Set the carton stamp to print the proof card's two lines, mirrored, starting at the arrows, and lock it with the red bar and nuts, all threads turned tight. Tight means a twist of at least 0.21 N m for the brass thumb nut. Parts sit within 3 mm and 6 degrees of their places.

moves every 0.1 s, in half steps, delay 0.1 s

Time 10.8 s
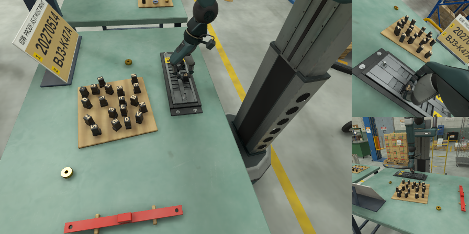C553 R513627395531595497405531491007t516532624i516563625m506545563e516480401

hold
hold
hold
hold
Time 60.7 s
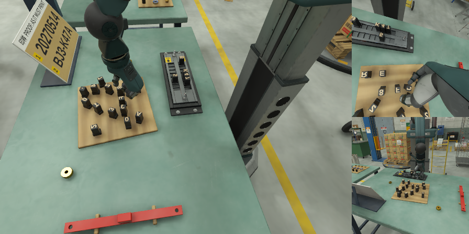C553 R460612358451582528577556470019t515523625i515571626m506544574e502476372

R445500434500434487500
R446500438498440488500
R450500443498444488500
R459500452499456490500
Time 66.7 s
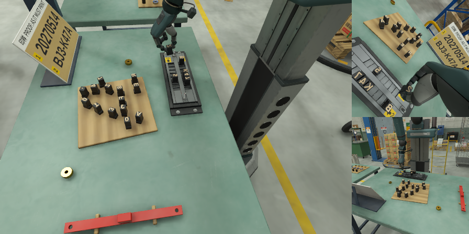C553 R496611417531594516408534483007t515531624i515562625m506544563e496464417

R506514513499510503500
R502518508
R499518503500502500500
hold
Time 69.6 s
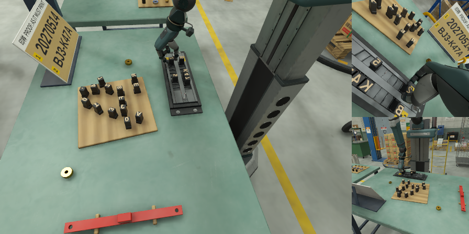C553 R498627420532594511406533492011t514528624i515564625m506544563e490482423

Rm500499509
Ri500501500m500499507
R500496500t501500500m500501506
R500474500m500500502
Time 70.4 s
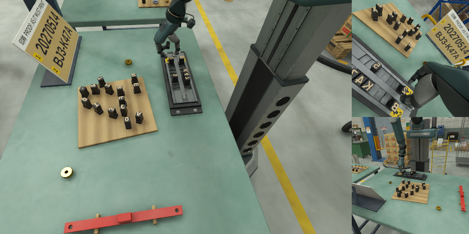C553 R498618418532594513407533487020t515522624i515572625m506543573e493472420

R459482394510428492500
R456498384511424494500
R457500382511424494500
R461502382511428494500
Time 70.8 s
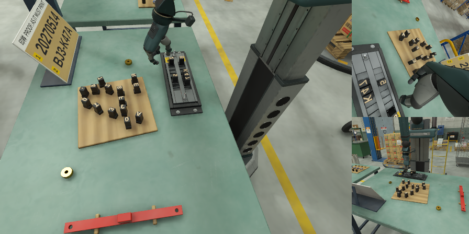C553 R489612399523591535425539446022t515521624i515573625m506544574e497464399

R461502382510430497500
R459502383510434497500
R460502385510436497500
R461500387510438499500
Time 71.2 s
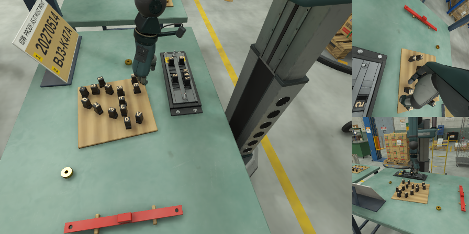C553 R479612375503587550464547420022t515521624i515573625m506544574e502466381

R463500392508442499500
R466500404508450499500
R472502421506460498500
R479502442504472499500
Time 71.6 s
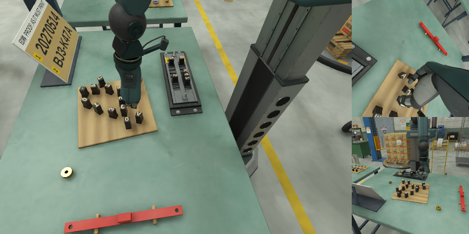C553 R470612352482583553501554416022t515521624i515573625m506544574e506472369

R488504462502482499500
R492508475500488500500
R492510484500490500500
R495516491
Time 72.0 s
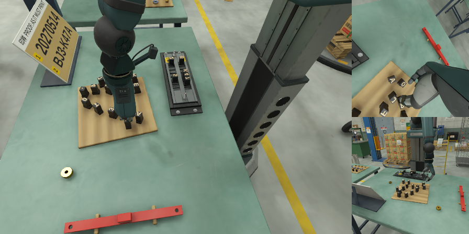C553 R466613342474582551515556418022t515521624i515573625m506544574e507477364

R499522498
R500520500
R500518500
hold
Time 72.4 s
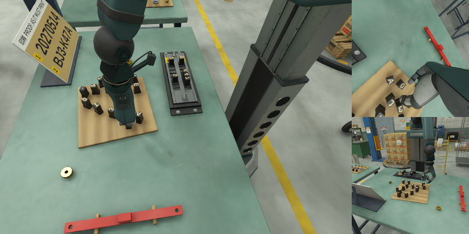C553 R466617341473582551517556419022t515521624i515573625m506544574e506480363

hold
R500500500
hold
R501502502500500500500
R501514502
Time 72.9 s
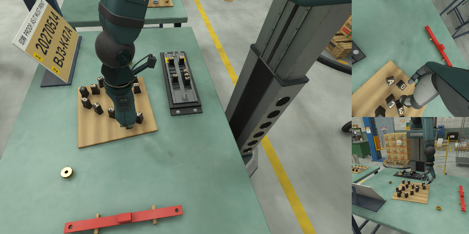C553 R466618341473582551517556419022t515521624i515573625m506544574e506482363

R499528503
R499538503
R501542502
R500532500
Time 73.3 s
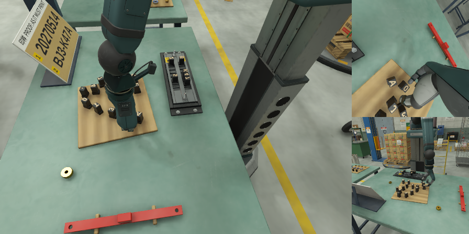C553 R466625341473582551517556419022t515521624i515573625m506544574e505487363

R500520500t500505500i500495500
R500510500
Ri500495500
R500502500t500504500i500495500
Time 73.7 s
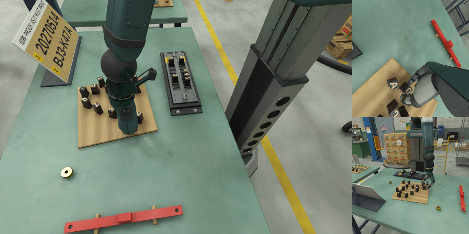C553 R465629341473582551517556419016t515525624i515569626m506544574e505491362

Ri500494500
Rt500498500i500494500
Ri500493500
R501500502t500501500i500497500
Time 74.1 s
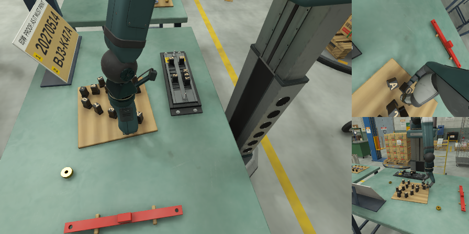C553 R466629341473582551517556419014t515525624i515564626m506544574e505491362

Rt500508499i500495499m500500499
Rt501514497i502492497m500500497
R500500500t501516496i502488495
Rt501511497i502489496m500500497
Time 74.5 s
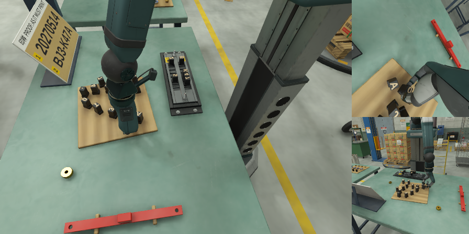C553 R466629341473582551517556419008t516529624i516561625m506544573e505491362

Rt501511497i502488496m500500497
R500496500m500500497
R500476500m500500497
R501452502m500500497
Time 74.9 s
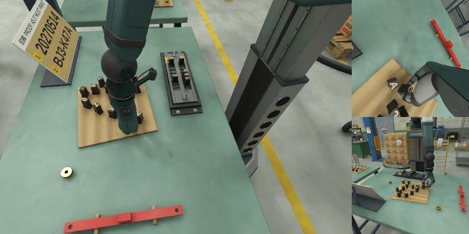C553 R466628341473582551517556419007t516530623i516561625m507544569e505491362

R506428513498508501500
R515416527496520501500m500500497
R530438553494538500500
R543470579492554501500m500500497
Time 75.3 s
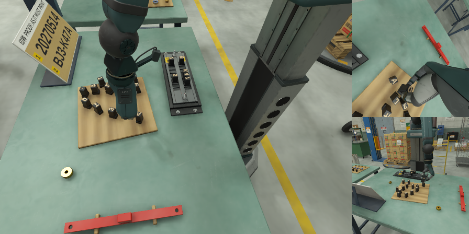C553 R468613345477583551508554416007t516530623i516561625m507544566e507477365

R546490590490562501500
R547498592488566502500
R547500592487566500500m500501499
R548500594487568500500
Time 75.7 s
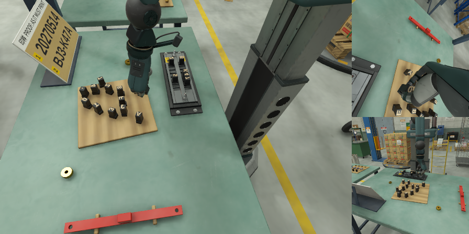C553 R480611364501587549467546418007t516530623i516561625m507544563e505466374

R548498594485570501500
R548500596486572502500
R546500594486572502500
R544500589486570502500
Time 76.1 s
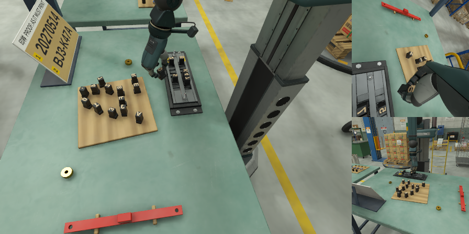C553 R491611383522592532428538442008t516530623i516561625m507545563e501463385

R537500574488560502500
R528502560492546501500
R518504542494532502500
R511506528496520501500
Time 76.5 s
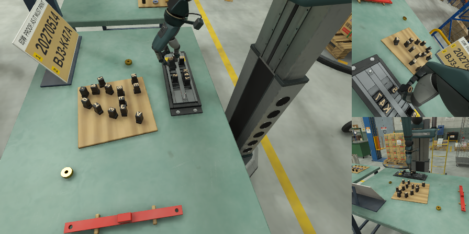C553 R499611397531594513409533473008t516530623i516561625m507545563e497464398

R508510518498512501500
R506514513500508500500
R502516508500504500500
R499516504
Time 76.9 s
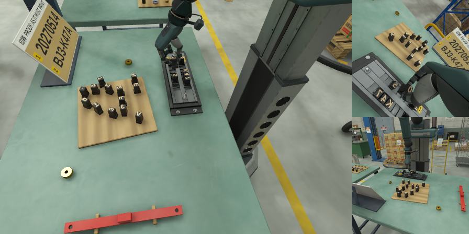C553 R501613400531595509407532481008t516530623i516561625m507545563e495467402

R501510502t502511497i501488496
hold
R500500500
hold
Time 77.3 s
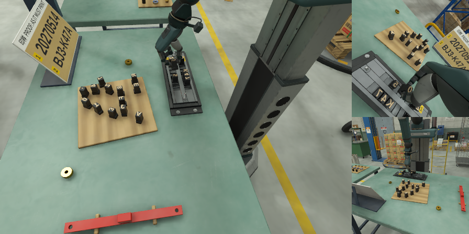C553 R501615400531595509407532481008t516530623i516561625m507545563e494469403

R500504500
R501518502499504503500
R503534501497506505500
R502540499
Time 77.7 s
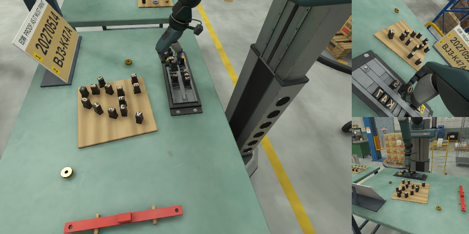C553 R501618400530595508406531483008t516530623i516561625m507545563e493471403

R501536497499500503500
R501526497
R500516500
R497508503
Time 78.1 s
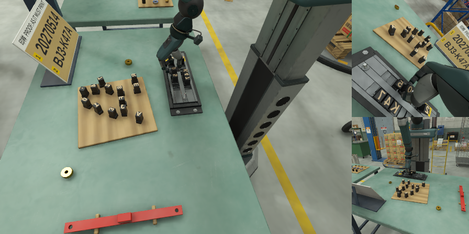C553 R501625400529596507406529483008t516530623i516561625m507545563e491480402

R493502504500502500500
R495504504
R499508503
R503508497
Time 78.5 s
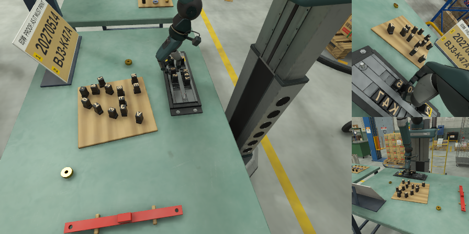C553 R500626401529596507406530484008t516529624i516560625m507545563e490481403

R506508494500498500500
R509506495500496500500
R511504494
R510502497500498500500
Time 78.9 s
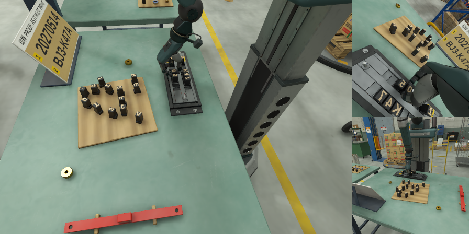C553 R501627400528596507406529482008t516530624i516561625m507545563e490483402

R506502500
hold
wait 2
Rt500505499i501493498
R506498498t500499500i500499500
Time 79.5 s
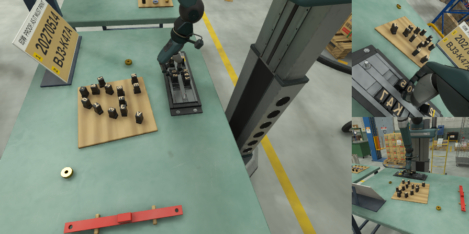C553 R502628399528596508406529482008t516530623i515562625m507545563e490484401

Rt500498500i500502500
R504500501t500496500i500504500
hold
R500500500t500498500
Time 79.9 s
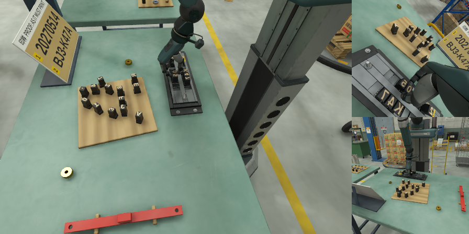C553 R502627399528596508406529482012t516528624i515565625m507545563e490484401

hold
hold
hold
hold
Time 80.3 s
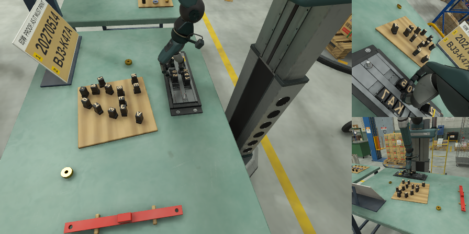C553 R502627399528596508406529482014t516526624i515567625m507545563e490484401

R500476500
R496450499t500496500i500505500m500499504
R478432490499504496500t499495501i500506500m500499506
R453428478496510493500m500500506
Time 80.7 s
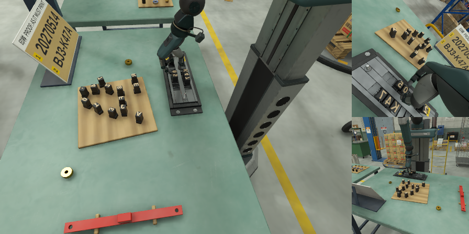C553 R501620399529596507406530482017t516525624i515569625m507544565e491478401

R423452464495514491500m500500506
R402482452494518489500m500500505
R390496448494520487500m499499504
R390498448494522487500
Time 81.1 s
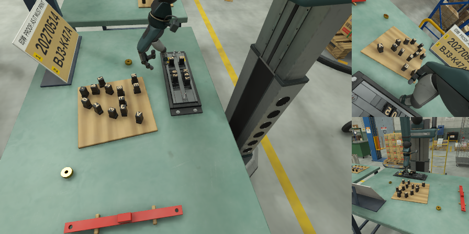C553 R484612390536593500407536492022t515521625i515572625m507544572e497465398

R393500449496524487500
R393500449496524489500m500500501
R393500449496524489500
R391500450497524490500
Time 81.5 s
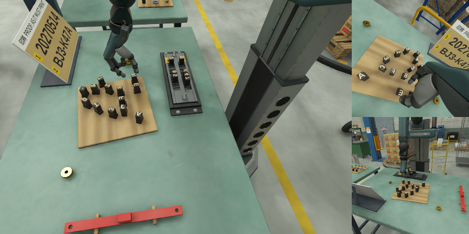C553 R460612379544589490411545506022t515521625i515573625m506543574e496469394

R393502451499524490500
R396500452499524490500
R408500458499522492500
R423500464500518494500
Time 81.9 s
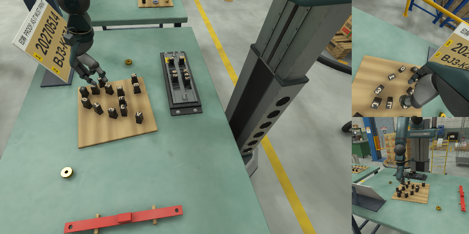C553 R438612368549585480418553522022t515521625i515573625m506543574e492483391

R445502474499514496500
R463504483499510498500
R475506489500506500500
R483510493
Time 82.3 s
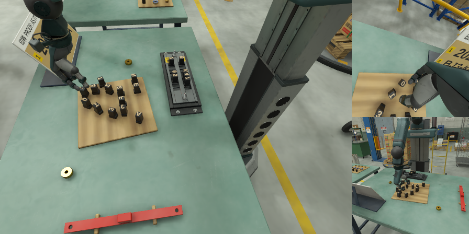C553 R427612363550583476422556529022t515521625i515573625m506543574e491496389

R492516496500502500500
R497520499
R500520500
R500518500
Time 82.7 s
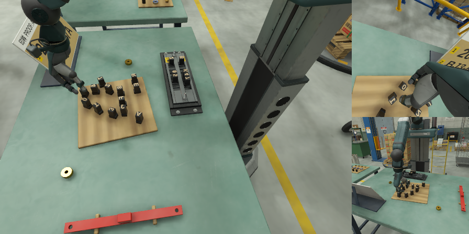C553 R426616362550583475423556530022t515521625i515573625m506543574e491502389

R500510500
R500504500
hold
hold
R500514500
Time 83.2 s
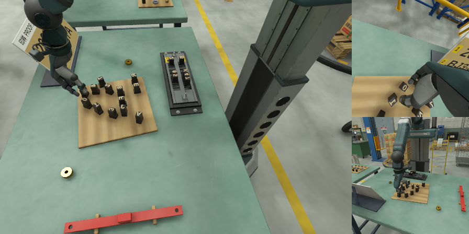C553 R426618362550583475423556530022t515521625i515573625m506543574e491505389

R500530500
R500540500
R500540500
R500532500
